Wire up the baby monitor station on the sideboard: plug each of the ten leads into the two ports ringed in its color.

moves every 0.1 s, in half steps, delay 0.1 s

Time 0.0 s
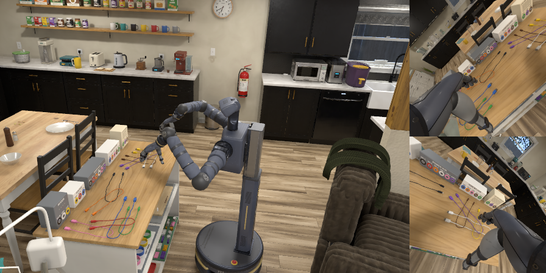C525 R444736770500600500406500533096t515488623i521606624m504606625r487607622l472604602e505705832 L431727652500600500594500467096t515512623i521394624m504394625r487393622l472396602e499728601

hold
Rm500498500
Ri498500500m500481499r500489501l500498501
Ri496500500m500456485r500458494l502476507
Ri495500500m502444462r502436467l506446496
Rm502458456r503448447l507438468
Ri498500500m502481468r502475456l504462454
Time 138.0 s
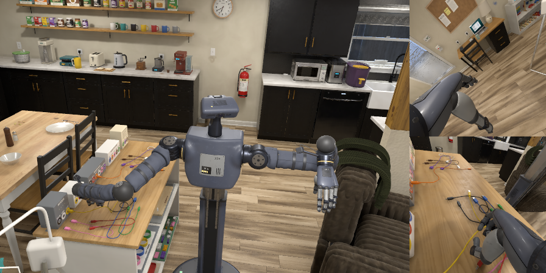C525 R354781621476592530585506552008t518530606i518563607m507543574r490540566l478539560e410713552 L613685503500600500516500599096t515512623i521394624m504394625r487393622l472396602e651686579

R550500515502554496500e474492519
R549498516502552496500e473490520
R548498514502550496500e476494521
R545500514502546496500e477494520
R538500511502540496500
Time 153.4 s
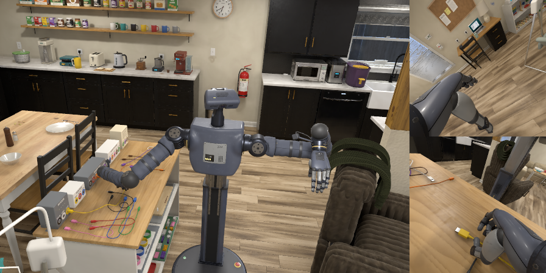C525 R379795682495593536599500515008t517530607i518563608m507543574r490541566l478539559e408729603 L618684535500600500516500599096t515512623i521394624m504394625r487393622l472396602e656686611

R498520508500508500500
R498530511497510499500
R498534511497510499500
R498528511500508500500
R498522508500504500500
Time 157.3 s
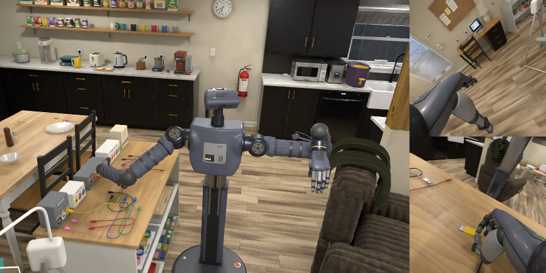C525 R378794685498594535600499507000t517536606i519554608m507544568r490541560l478540555e404728608 L618684535500600500516500599096t515512623i521394624m504394625r487393622l472396602e656686611

R487476480500490500500
R480476470500480500500
R472480461500472500500
R469488453500462500500
R466494448501456502500
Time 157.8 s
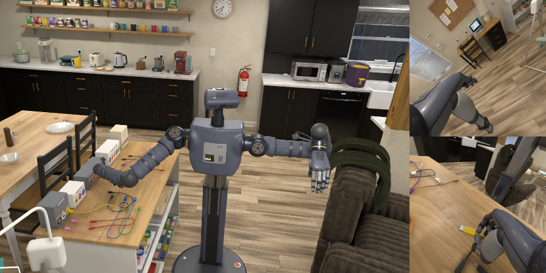C525 R373788677492594534597499524000t517536606i519554608m507544568r490541560l478540555e407726601 L618684535500600500516500599096t515512623i521394624m504394625r487393622l472396602e656686611

R464498445501452502500e541498454
R462500446500450500500
R462500446498448501500
R461500444498448501500
R461500444500448500500
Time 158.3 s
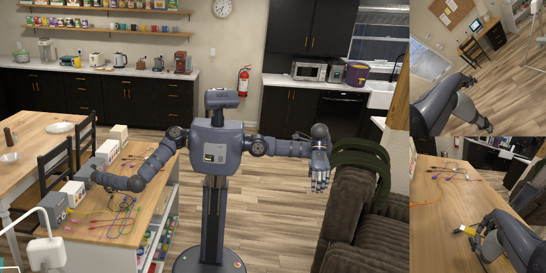C525 R362788662477594526576500565000t517536606i519554608m507544568r490541560l478540555e419726590 L618684535500600500516500599096t515512623i521394624m504394625r487393622l472396602e656686611

R461500444501448502500
R461500444499450503500e537498476
R459502445498450501500e529494478
R459508448500454500500
R460512454500462500500
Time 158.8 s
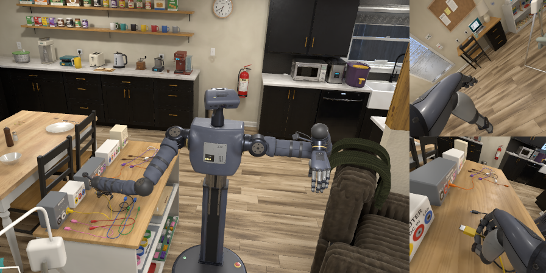C525 R351788647467594513539501592000t518536606i519554608m507544568r490541560l478540555e428727583 L618685535500600500516500599096t515512623i521394624m504394625r487393622l472396602e656686611

R461518466500472500500
R461522478498482501500
R465522490498490501500
R469518497
R478512500
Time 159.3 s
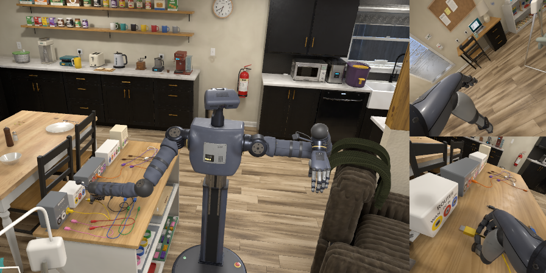C525 R342793640465594506520501598000t518536606i519554608m507544568r490541560l478540555e428730585 L618684535500600500516500599096t515512623i521394624m504394625r487393622l472396602e656686611

R487506502
R494502502
hold
hold
hold
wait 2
